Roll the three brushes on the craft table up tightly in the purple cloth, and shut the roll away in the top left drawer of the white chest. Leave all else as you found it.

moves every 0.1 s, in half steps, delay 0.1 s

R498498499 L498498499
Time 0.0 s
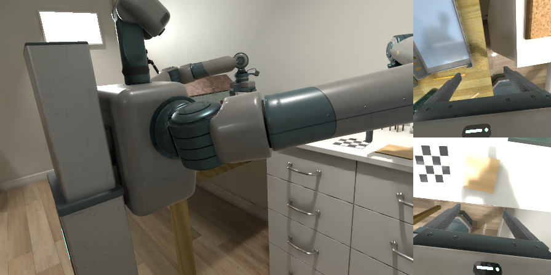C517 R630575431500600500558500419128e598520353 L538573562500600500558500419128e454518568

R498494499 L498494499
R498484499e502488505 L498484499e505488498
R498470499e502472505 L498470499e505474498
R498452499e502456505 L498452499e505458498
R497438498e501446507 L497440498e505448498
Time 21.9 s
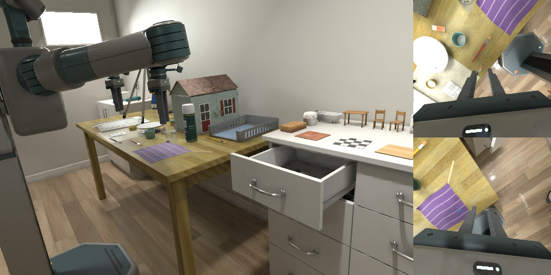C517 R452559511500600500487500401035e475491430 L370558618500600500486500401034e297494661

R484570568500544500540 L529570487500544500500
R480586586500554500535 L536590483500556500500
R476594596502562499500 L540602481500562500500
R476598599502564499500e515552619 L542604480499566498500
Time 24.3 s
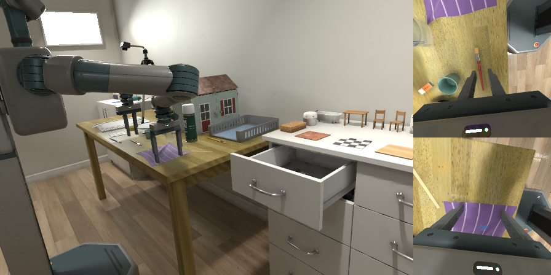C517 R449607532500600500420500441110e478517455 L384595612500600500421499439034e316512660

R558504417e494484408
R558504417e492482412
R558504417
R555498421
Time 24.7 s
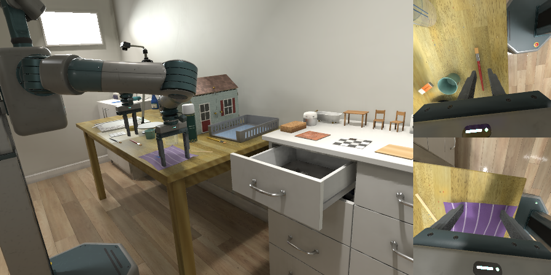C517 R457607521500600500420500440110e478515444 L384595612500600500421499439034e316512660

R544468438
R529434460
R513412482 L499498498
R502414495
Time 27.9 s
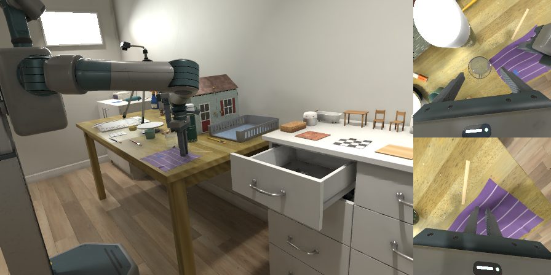C517 R464607543500600500469500405020e479514464 L443579585501600500520500402108e372508633

L508562511501500502500
L505570509
L502570504
L498564501
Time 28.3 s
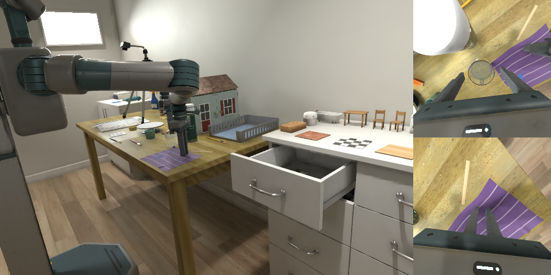C517 R464607543500600500469500405020e479514464 L444591587499600500520500402108e373515631

L498542501
hold
hold
hold
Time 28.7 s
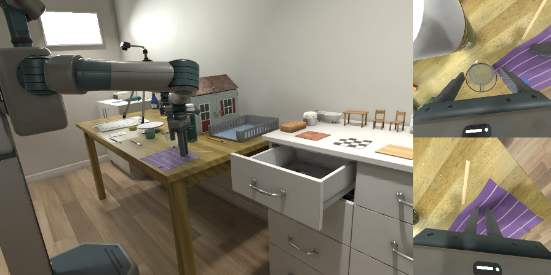C517 R464607543500600500469500405020e479514464 L444596587500600500520500402108e373518631

L498500501
hold
hold
L498498501500500500460
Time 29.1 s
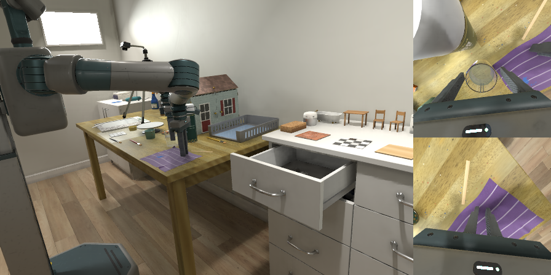C517 R464607543500600500469500405020e479514464 L444596587500600500520500402108e373518631

hold
hold
hold
hold
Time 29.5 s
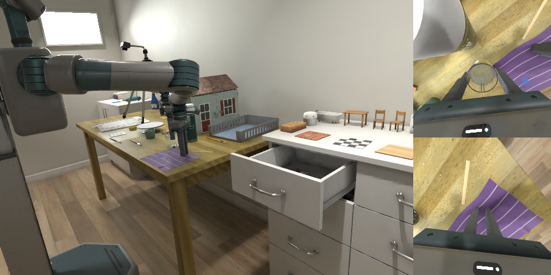C517 R464607543500600500469500405020e479514464 L444596587500600500520500402079e373518631

hold
L498498501
L497498506
L494498510
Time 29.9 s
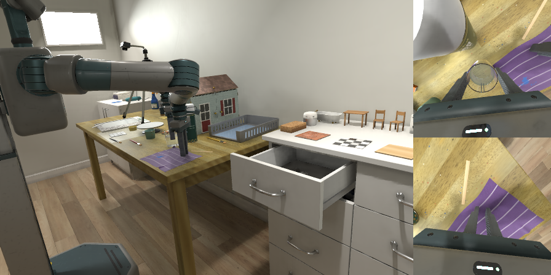C517 R464607543500600500469500405020e479514464 L444596587500600500520500402079e372518631

L492496515
L492496515502500499500
L493494513
L493494513
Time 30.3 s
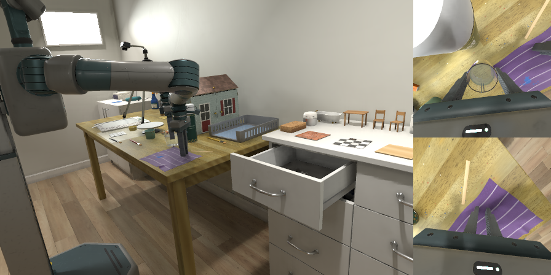C517 R464607543500600500469500405020e479514464 L444596589500600500520500402079e371518632

L493494513
L492494515e491490509
L492494515
L493494513
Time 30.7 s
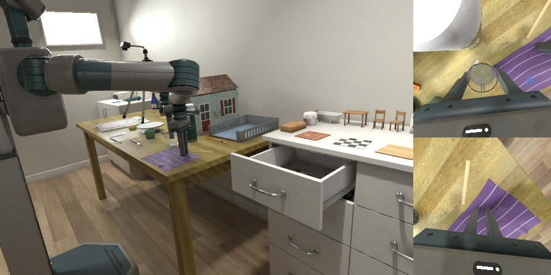C517 R464607543500600500469500405020e479514464 L443596591501600500520500402079e369517634

L496496509
hold
L497496504
hold
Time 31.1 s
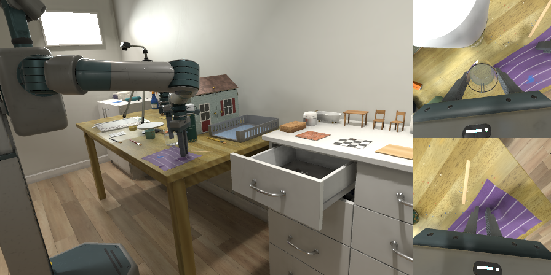C517 R464607543500600500469500405020e479514464 L442596592500600500520500402079e369517635

hold
R498510496
R498514496
hold
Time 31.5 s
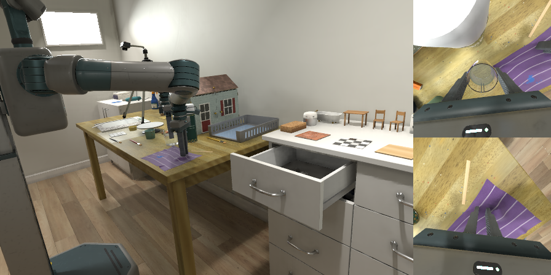C517 R464607543500600500469500405020e479514464 L442596592500600500520500402079e369517635

hold
hold
L498496505
L496496509
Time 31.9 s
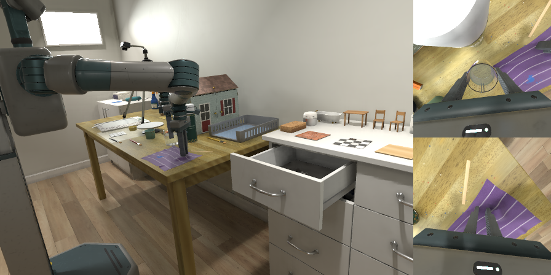C517 R464607543500600500469500405020e479514464 L442596592501600500520500402079e369517635

L494494514
L492494515
L494494514
L495496512
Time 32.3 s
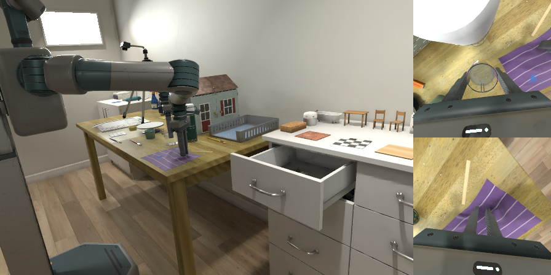C517 R464607543500600500469500405020e479514464 L441596594500600501520501402079e368516635

L494494514
L494492514
L494492514
L494494510
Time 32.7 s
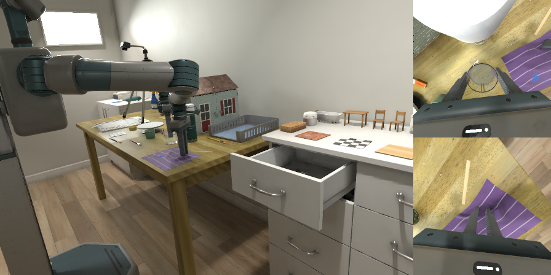C517 R464607543500600500469500405020e479514464 L440595597500600501520500402079e366516637

L497496506
hold
hold
hold
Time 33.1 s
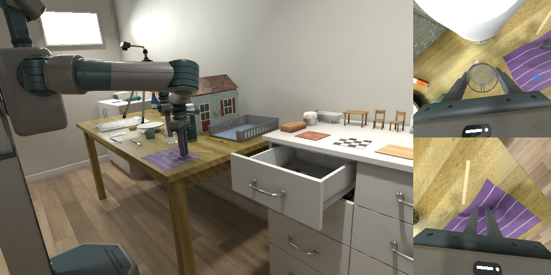C517 R464607543500600500469500405020e479514464 L440595598500600501520500402079e366516637

R501490493500500500520 L495494512500514500500
R505470488500504500500 L490492524500528500500
R511456474500526500500 L487490534500540500500
R515454460500550500500 L483488536500544500500
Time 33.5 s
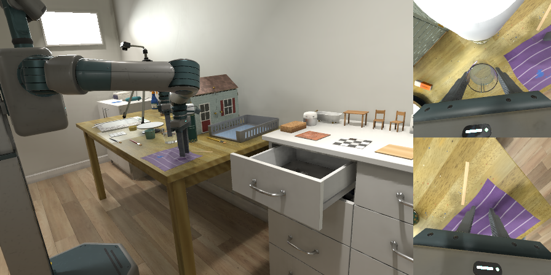C517 R464605542500600500467500405040e479513463 L440595600500600500511500401079e365516638

R517468448500572500500 L486488537500544500500
R519480442500580500500e499492442 L490492537500542500500
R518490449500574500500e498494449 L496496536500540500500
R515494460500558500500 L498498535500540500500
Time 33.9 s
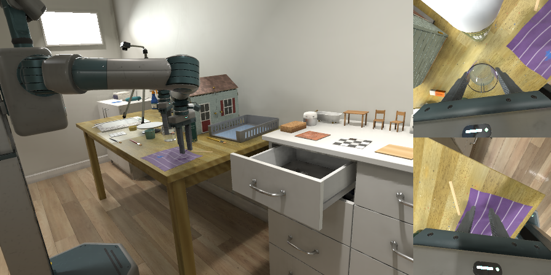C517 R468600534500600500434500425040e479511454 L438593606500600500486500401079e361515641

R507496476500536500500 L498500535502540499500
L497500533502536499500
L498508526502526499500
L497514515
